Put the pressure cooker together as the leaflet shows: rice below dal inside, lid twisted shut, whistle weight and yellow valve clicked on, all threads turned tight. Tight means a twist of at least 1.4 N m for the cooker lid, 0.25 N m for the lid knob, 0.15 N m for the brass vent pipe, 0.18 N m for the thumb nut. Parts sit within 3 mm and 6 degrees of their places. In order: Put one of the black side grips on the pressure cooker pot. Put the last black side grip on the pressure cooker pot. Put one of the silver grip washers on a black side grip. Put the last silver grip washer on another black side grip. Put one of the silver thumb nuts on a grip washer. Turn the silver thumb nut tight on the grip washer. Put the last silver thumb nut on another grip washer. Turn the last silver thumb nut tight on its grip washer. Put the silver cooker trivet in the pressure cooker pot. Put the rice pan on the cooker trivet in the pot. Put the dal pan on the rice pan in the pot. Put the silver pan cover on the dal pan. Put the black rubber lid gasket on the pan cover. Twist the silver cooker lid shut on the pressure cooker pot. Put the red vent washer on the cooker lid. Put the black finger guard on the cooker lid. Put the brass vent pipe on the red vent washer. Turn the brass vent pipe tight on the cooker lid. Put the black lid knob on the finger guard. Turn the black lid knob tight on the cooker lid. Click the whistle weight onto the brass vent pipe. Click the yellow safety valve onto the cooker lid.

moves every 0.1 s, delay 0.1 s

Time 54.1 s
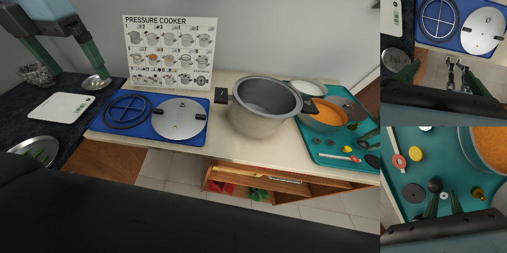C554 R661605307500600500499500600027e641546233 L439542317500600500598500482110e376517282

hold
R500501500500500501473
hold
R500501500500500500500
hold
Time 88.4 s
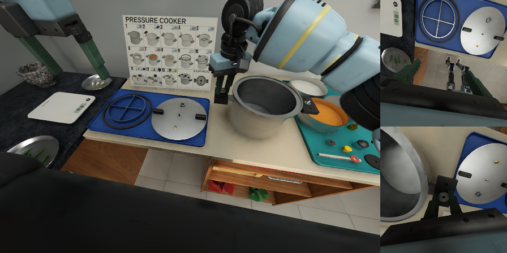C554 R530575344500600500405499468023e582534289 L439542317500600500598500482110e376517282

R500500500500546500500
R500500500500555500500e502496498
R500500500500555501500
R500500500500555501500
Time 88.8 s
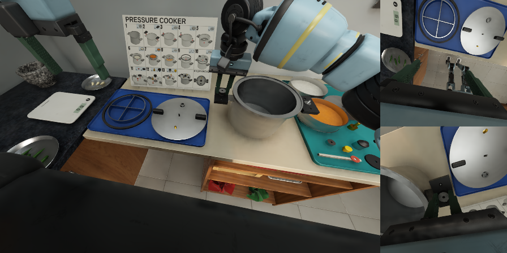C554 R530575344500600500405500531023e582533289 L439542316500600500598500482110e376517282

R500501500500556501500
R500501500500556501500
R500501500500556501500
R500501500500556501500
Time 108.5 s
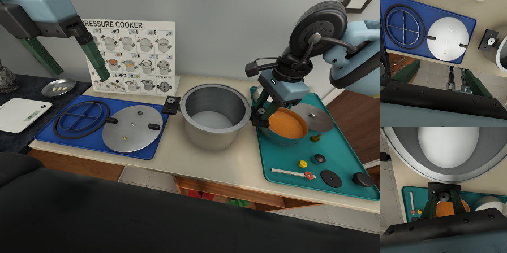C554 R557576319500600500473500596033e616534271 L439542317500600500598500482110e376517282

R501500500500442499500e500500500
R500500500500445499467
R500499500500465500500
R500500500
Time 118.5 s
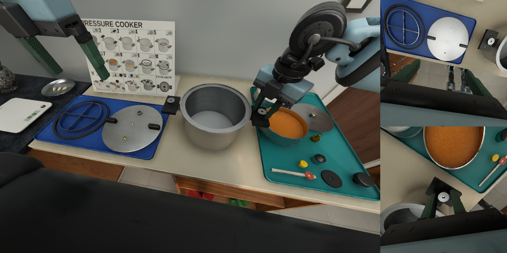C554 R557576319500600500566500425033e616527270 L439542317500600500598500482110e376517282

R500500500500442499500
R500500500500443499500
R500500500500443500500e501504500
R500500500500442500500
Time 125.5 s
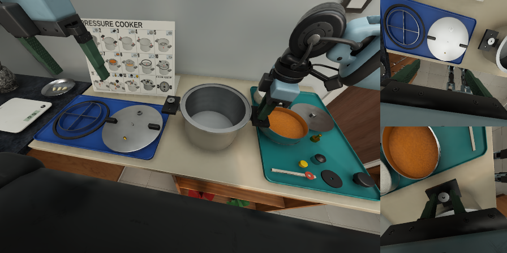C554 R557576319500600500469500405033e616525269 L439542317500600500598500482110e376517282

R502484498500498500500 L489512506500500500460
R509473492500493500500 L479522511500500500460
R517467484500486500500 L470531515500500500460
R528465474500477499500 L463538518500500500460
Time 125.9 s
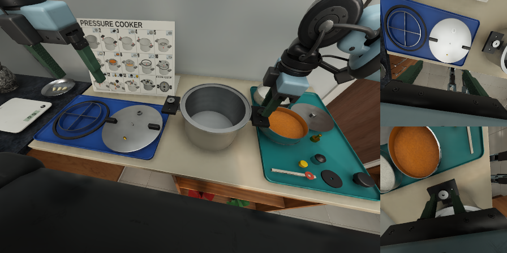C554 R559570317500600500474500404033e617522267 L434547319500600500598500482090e373520280

R537466466500470499500e527492464 L460541519500500500460
R541466462500467499500e529496459 L459543520500500500463
R541467462499467499500e526500460 L459543521
R538470465499470499500e521499462 L459543521
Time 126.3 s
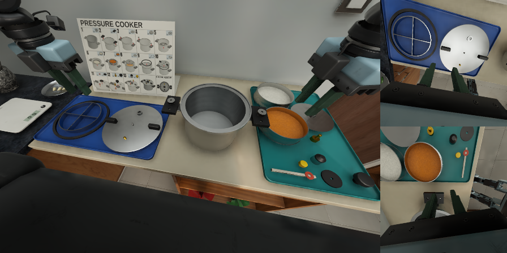C554 R573555304500600501514501401033e628519253 L418564327501600500598499482032e366531274

R533473470499473499500e516494464 L458543521
R523481478499480500500e510495474 L459542521
R514488487499488500500 L461541520
R507496495499495499500 L468534517
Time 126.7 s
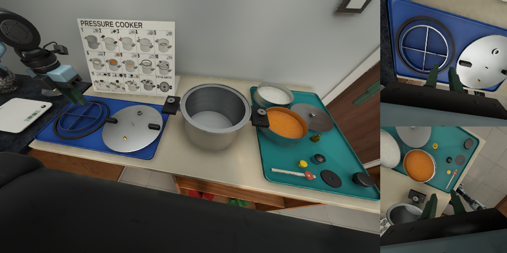C554 R587544291500600501551501414033e635518239 L400583337501600500598499482024e362537269

R503498499 L475525513
R500500500500500500500 L485516508
L492509505
L497504503
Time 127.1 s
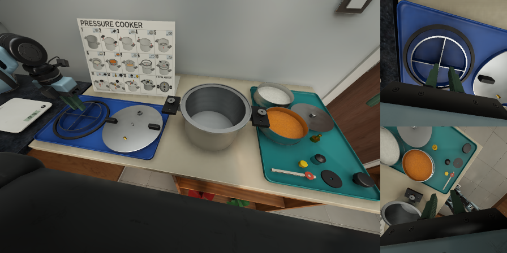C554 R588542290500600500555500416033e635518237 L389594342501600500598499482024e362540269

L499501501
hold
L500500500
hold
L500500500
hold
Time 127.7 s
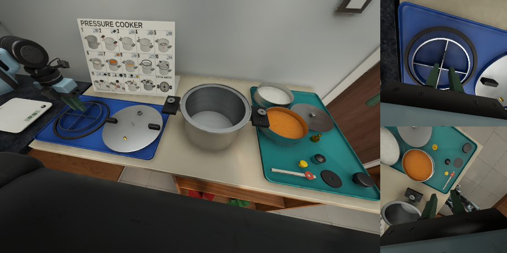C554 R588542290500600500554500416033e635518238 L388596343500600500598500482024e362540269

hold
L499505500
L498510501
L498515501
L498517501
L499514500500500501500
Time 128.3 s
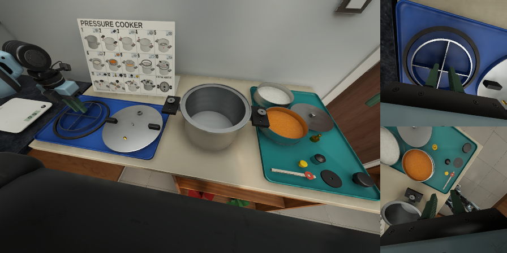C554 R588542290500600500554500416033e635518238 L387599343500600500598500482024e362541269

L500508500
L500504500
L499503500
hold
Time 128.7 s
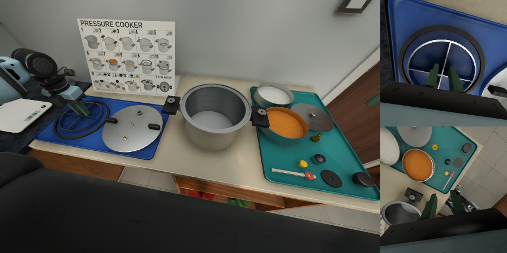C554 R588542290500600500554500416033e635518238 L387604343500600500598500482024e362542270

hold
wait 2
L500500500500500500476
hold
hold
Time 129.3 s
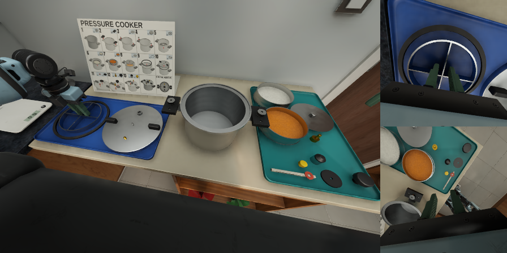C554 R588542290500600500554500416033e635518238 L387604343500600500598500482020e363542270

hold
hold
hold
L501492500
L502482500
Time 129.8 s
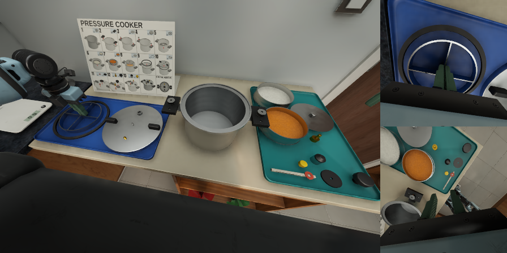C554 R588542290500600500554500416033e635518238 L387604343500600500598500482002e363542270

L510470499e500490501
L521464497
L539464495
L553470493
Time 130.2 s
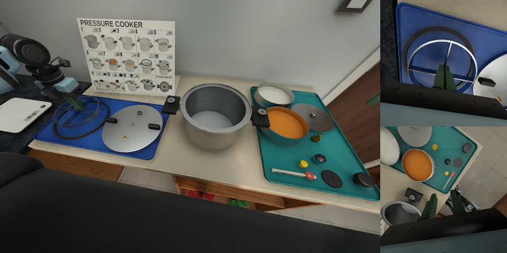C554 R588542290500600500555500416033e635518237 L391593342500600500598501482002e363538270

R501500500 L560475493
L561477493
L562477492e519484526
L562478492e524482526
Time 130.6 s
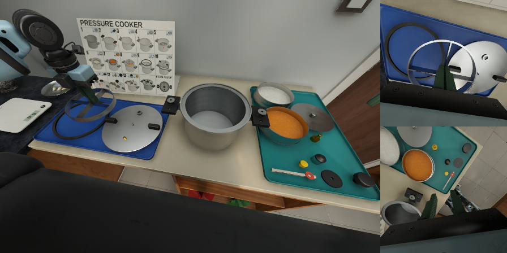C554 R588542290500600500554500416033e635518237 L415581339499600500598501482002e368534278

L561478492e527482527
L561479491e531484528
L561477492500499499500e535481527
L562479492
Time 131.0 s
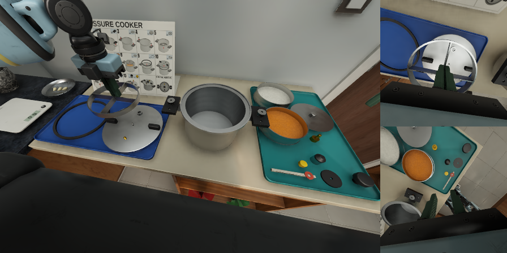C554 R588542290500600500555500416033e635518237 L442572336499600500598501482002e380527290

L563483492
L563489492500500500500
L564494492e550488522
L565497492e552487518
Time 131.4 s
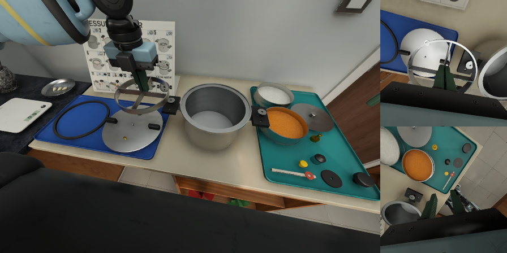C554 R588542290500600500554500416033e635518237 L469565332500600500599500483002e398520302

L565499491e554490515
L563499491e555494512
L555501492e550497508
L546500494e542497504
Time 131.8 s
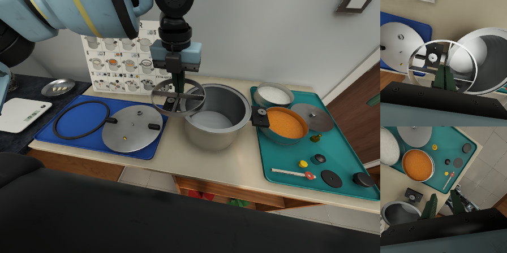C554 R588542290500600500554500416033e635518237 L496564328499600499599501483002e422516309

L531500496
L518500498
L508500500
L503500500
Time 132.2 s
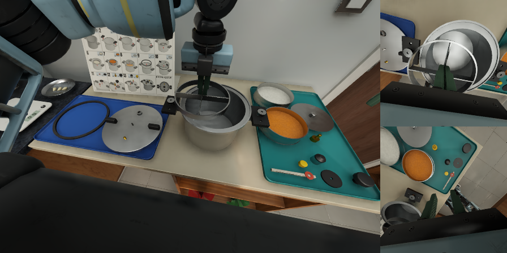C554 R588542290500600500554500416033e635518237 L511564326500600500599500483002e435515310

L501499500
hold
hold
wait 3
L507503501
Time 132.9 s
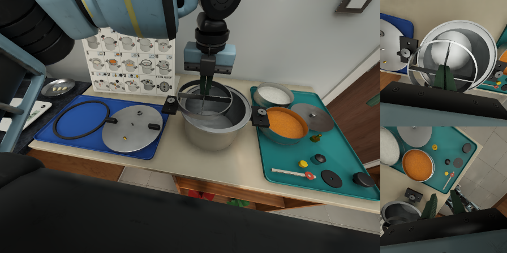C554 R588542290500600500554500416033e635518237 L512564326500600500599500483002e436515310

L514507503
L522514504500501500500
L524521505
L517531503
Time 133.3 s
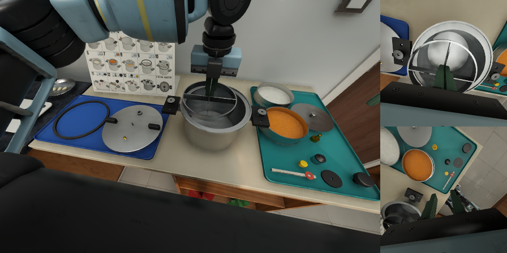C554 R588542290500600500554500416033e635518237 L517567327500600500598500482002e442517310

L507538502e506517504
L500542501e499517504
L499543500
L499543499
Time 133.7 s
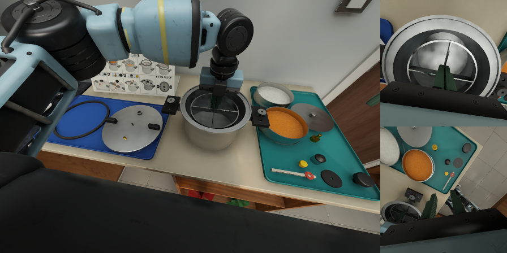C554 R588542290500600500554500416033e635518237 L522583328500600500598500482002e446525312

L500541499
L500531500
L500520500
L500512500
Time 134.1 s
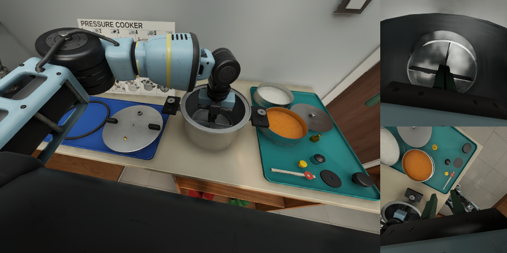C554 R588543290500600500554500416033e635519237 L522600328500600499598500482002e446534313

L500509500
L500505500
L500502500
hold
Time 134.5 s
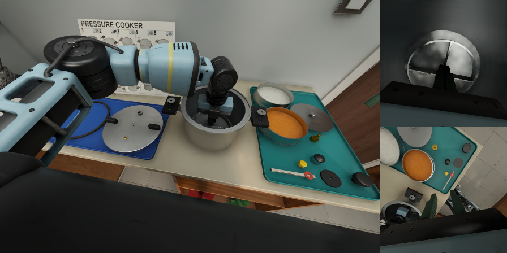C554 R588543290500600500554500416033e635519238 L522604328500600500598500482002e446537314

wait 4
L499502500500500500512
hold
hold
hold
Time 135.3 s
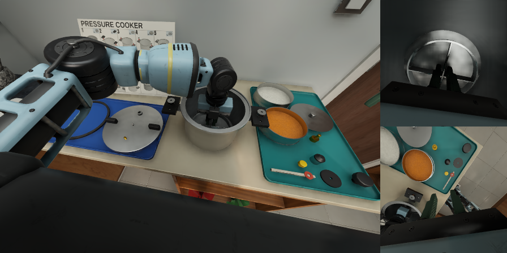C554 R588543290500600500554500416033e635519237 L522605328500600499598500482014e446537314

hold
hold
R501504506 L500492500e501493500
R503510513500501500483 L500483500e500485499
R506520524500503500500 L501467500e500480498
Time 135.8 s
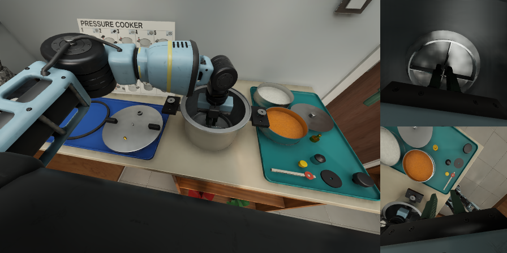C554 R589543291500600500554500416031e635518238 L522602328500600500598500482014e446535313

R509527534500504500500 L501452500
R511534543500505500500 L500443500
R512537547500505500500 L499440500
R512538549501505500500e490509525 L494445499e496471492
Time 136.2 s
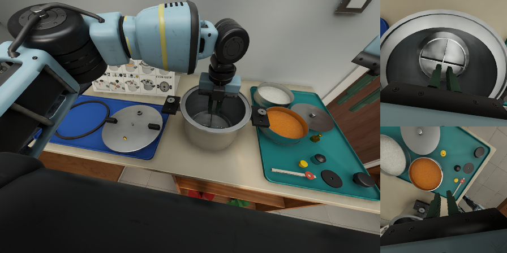C554 R592555307500600499549499413016e634522244 L522581328500600500598500482014e445526312

R512538549501505500500 L487454498
R512538549501505500500 L470467495
R512539549501505499500 L454477493
R511537549501505499500 L444481492
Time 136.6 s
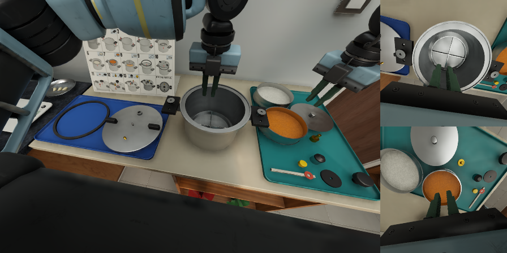C554 R598572328500600499542500409016e628527256 L512564327500600500598500482014e439516310

R511535547501505500500 L440482491e443492490
R510530538501504500500 L439483491e444493486
R508523528501503499500 L439482490e445497483
R504513519501502499500 L439482490e447500480
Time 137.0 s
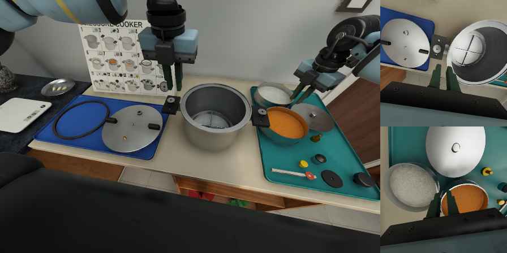C554 R602586345500600500536500407016e618534269 L487555323500600500598500482014e415513306

R502508510 L439484490e448502476
R501503505501501500500 L438483490
R501501503 L439483490
L443484491
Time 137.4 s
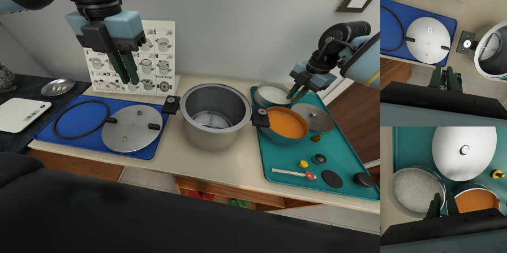C554 R603589349500600500534500406016e614535273 L461548319501600500598499482014e393513296

L449486492
L463489495
L477494497
L490498499
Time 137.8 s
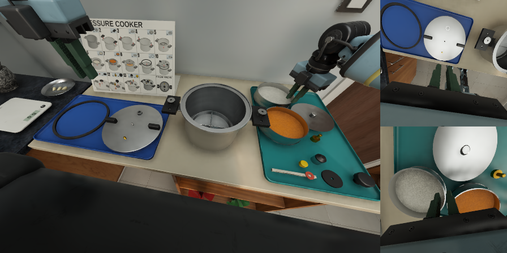C554 R603589349500600500534500406016e614536273 L442542316501600500598499482014e379517285

hold
hold
hold
R500505499
R500511498
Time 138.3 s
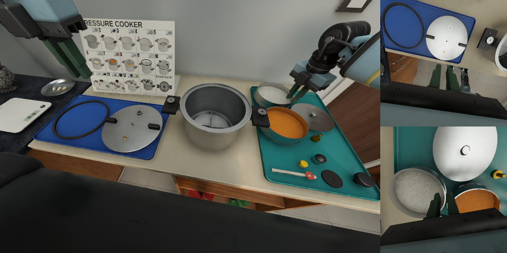C554 R603589349500600500534500406016e614535273 L441542316500600500598500482014e377518284

R501516498499500500500
R501517499
R500513500
R499508500
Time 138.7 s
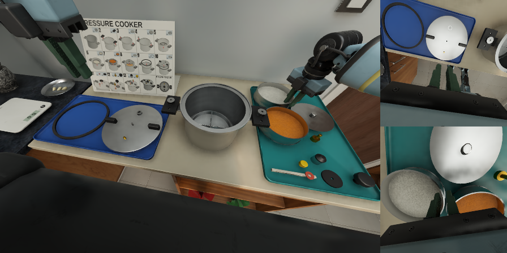C554 R603595349500600500534499406016e615538273 L441542316500600500598500482014e377518284

R500504500
R500503500
R500501500
hold
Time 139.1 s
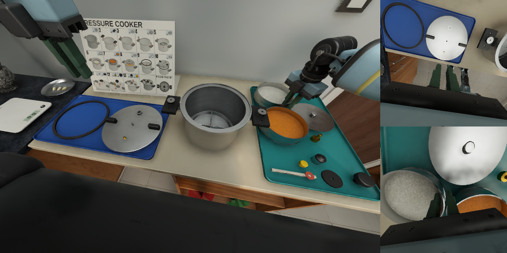C554 R603597349500600500534499406016e615539273 L441542316500600500598500482014e377518284

hold
R500500500500500500484
hold
R500500500
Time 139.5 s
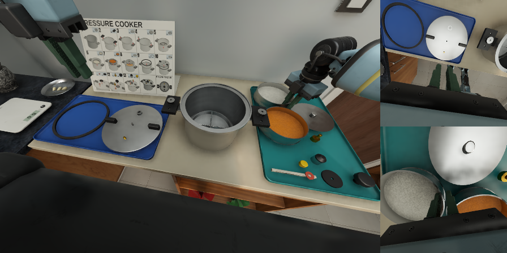C554 R603597349500600500534499406007e615539273 L441542316500600500598500482014e377518284

hold
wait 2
R500494500
R500486500
R500472501
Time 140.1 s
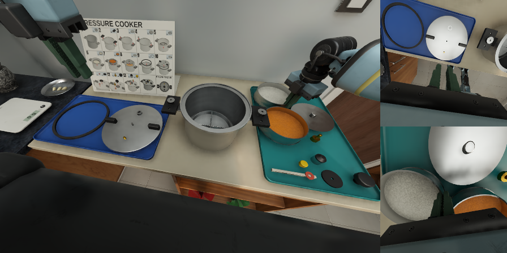C554 R603597348501600499534499406003e615539273 L441542316500600500598500482014e377518284

R499459501502500501500e500479497
R499451500e499475497
R499448500
R498449500
